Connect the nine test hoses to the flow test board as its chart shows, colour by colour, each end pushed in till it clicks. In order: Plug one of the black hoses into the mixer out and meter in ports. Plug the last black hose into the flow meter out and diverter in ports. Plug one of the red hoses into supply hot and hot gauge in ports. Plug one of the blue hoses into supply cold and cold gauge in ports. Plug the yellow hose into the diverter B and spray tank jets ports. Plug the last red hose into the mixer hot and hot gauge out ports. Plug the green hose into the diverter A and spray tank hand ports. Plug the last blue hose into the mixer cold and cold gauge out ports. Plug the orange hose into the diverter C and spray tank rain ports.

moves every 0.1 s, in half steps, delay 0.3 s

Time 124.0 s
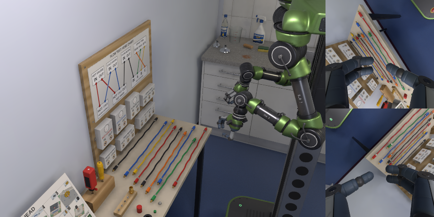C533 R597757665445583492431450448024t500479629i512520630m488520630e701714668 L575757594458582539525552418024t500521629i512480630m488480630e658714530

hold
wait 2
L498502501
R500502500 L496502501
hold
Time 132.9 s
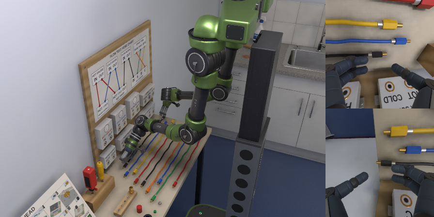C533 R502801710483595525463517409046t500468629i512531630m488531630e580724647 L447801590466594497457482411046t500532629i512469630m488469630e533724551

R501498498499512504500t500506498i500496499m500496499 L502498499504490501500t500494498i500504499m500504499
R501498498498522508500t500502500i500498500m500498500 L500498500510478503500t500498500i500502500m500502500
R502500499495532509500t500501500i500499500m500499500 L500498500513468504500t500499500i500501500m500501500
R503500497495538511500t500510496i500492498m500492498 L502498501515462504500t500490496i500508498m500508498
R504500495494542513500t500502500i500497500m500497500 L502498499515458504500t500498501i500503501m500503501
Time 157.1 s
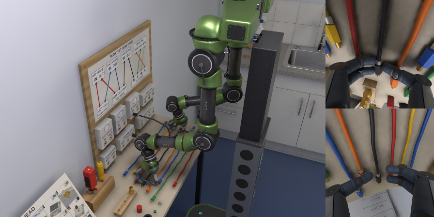C533 R520804661487593533411474538025t500478629i512520630m488520630e595724644 L474813557471594484589521459011t500513627i512486631m488485631e547724541

L501472496503500505500
L500460485504500509500t500487492i500515492m500516491
L500456471505500512500t500490495i500512493m500513493
L498468449t500491496
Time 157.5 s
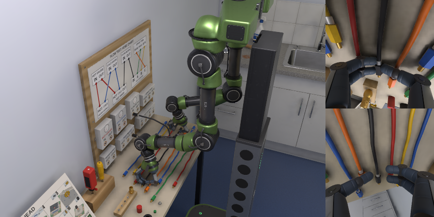C533 R520804661487593533411474538025t500478629i512520630m488520630e595724644 L474812558470594485589522460006t500510625i512486630m488486631e548724541

L493480436i500512493
R501500498 L491490437t500490495
L493496450
L498498470t500488493i500514492m500514491
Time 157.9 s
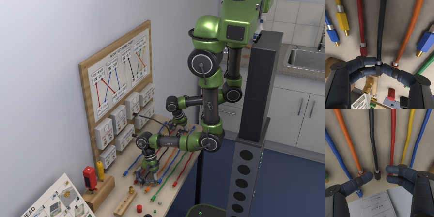C533 R520804661487593533411474538025t500478629i512520630m488520630e595724644 L473806551466593487588527460007t500511625i512487631m488486631e555723539

R500500500 Lt500490494i500512493m500513492
L501498496499500502500
hold
hold
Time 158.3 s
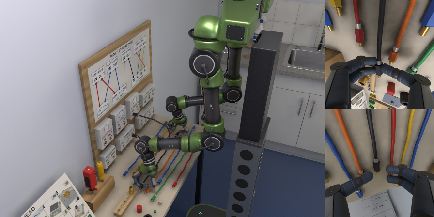C533 R520805660487593533411474538025t500478629i512520630m488520630e594724644 L472806544466593487588527460007t500510625i512487631m488486631e556723540

L502500501
hold
hold
R502500499
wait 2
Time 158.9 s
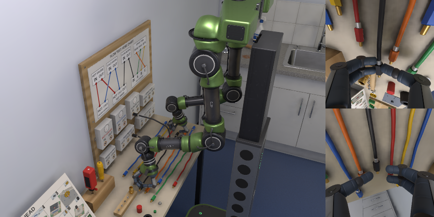C533 R520805660487593533411474538025t500478629i512520630m488520630e594724644 L472806544465593487587528460007t500510625i512487631m488486631e556723540

R501512498499504496500
R501524498497506489500
R499538498496508486500
R499542498496508486500
R499536498496506493500
R500524500
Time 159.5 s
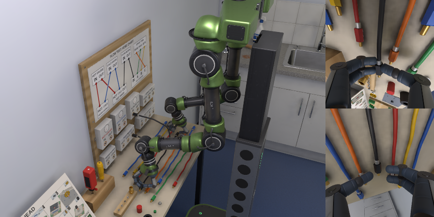C533 R520808660492594533411479540025t500478629i512520630m488520630e590724644 L472806544465593487587528460007t500510625i512487631m488486631e556723540

R502512499
hold
R502504501500500500500t500499502
hold
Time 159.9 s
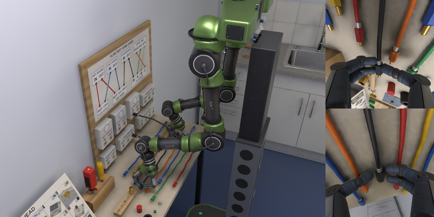C533 R520813660496595531411483543024t500480628i512520630m488520630e586724644 L472806544465593487587528460007t500510625i512487631m488486631e556723540

R500504500
Rt500497503
Rt500503502i500496501m500496501
R500506500
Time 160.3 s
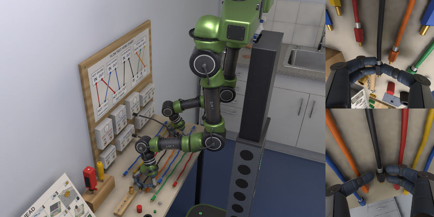C533 R520813660497595531411483543023t500481628i512520630m488520630e586724644 L472806544465593487587528460007t500510625i512487631m488486631e556723540

R500508500t500503501i500495500m500495500
R499510502t500504501i500495500m500495500
R499512502i500495500m500495500
Rt500500502i500495500m500499500
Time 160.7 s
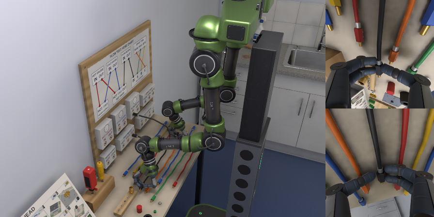C533 R520813660497595531411483543015t500484628i512516631m488517631e586724644 L472806544465593487587528460007t500510625i512487631m488486631e556723540

Rt500502500i500497498m500496498
Rt500510495i500490495m500490495
R499508502t500517489i500485491m500484491
R501502502t500518488i500484491m500483490
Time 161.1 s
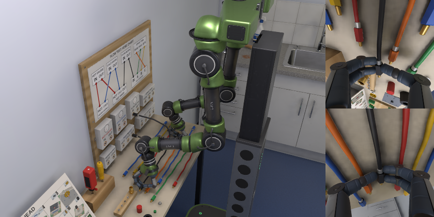C533 R520813660497595531411483543011t500486628i512514631m488515631e586724644 L472806544465593487587528460007t500510625i512487631m488486631e556723540

R501486502501500504500m500483490 L502498501
R503466503504498509500t500516489 L506496502
R507446512504496514500m500483490 L518488509502506501500
R515432527505492518500t500512493i500486492m500485491 L540476520504514499500
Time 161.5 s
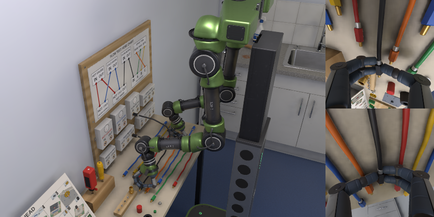C533 R520813660496595531411482543007t500490625i512513630m488514631e586725644 L472806544465593487587528460007t500510625i512487631m488486631e556723540

R522426546503488520500t500509495i500488493m500487493 L562462537506522500500
R527426560501484517500t500511494i500486492m500486492 L582452555508530500500
R529428565500480515500t500513492i500484491m500484491 L588444571508534502500
R530432563501478511500t500515490i500483490m500483489 L587444583507538504500t500488493i500514492m500514491
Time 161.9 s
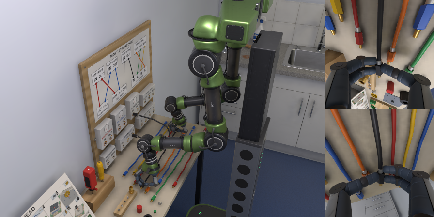C533 R521803664486594532412474539007t500490625i512514631m488514631e596724643 L477803547465593491585528455007t500510625i512487631m488486631e562722538

R527436558502476509500 L582446592507540504500t500486491i500515491m500516490
R527442551502474507500 L580452598507542504500t500485490i500517490m500518489
R525446545502474507500 L577458603509542505500
R526452539503472505500 L578466606507542504500
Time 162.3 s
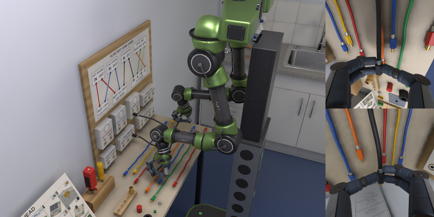C533 R526792674475592529410467528007t500490625i512513631m488514631e605723639 L491793561462593502573531440006t500510625i512487631m488486631e571718526

R526456534503472505500 L577474609508544502500
R526462532503472503500t500513492i500484491m500484491 L578482612506544502500
R523466527503474505500t500511494i500486492m500486492 L575492615506544500500
R523470523503474503500t500510495i500488493m500487493 L575500617504542499500
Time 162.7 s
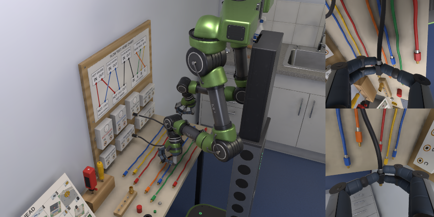C533 R530783681468591525408464513007t500490625i512513631m488514631e610721634 L504787578461591514556536425006t500510625i512487631m488486631e562717512

R524474519503472503500i500487493 L570506618505542497500
R523476515503472503500 L567508621504542495500
R522478510501472502500 L558512623502542494500
R521480506501472502500 L549514628502540494500
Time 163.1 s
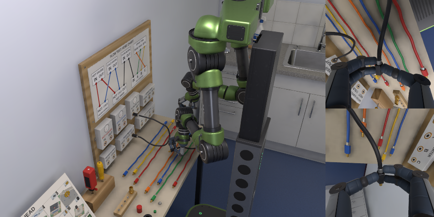C533 R533778685462590521408461498007t500490626i512513631m488514632e612720629 L516786597466590526536538415006t500510625i512487631m488486631e548720515

R518482501501472502500 L533516630499540496500
R518482497503472505500 L516514634499540496500
R512482493503472505500 L494512631497540497500
R508482488503474503500 L472512627494538498500
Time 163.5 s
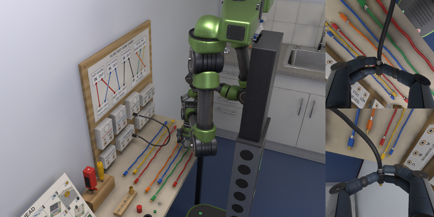C533 R537774686458589515410460483007t500490626i512513631m488514632e614718625 L525789618475591533516537409006t500510625i512487631m488486632e543724531

R501484484503474503500 L449510619492536500500
R495484480503476503500 L427508608489534501500
R491486474501476502500 L407508594489532503500
R484486468501476502500 L393508577486532504500
